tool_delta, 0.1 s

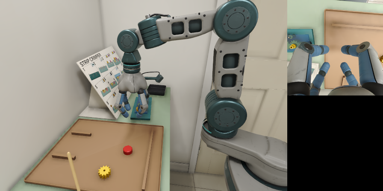R -41 330 545, 0 100 0, -76 0 -65, 49, tips 0 -34 158, 34 0 157, 0 34 157, -34 0 158. Base. Camera 1232, 0 44 90, 100 0 0

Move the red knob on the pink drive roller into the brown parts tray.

R464460500500500500501i500500500m500501500r500500500
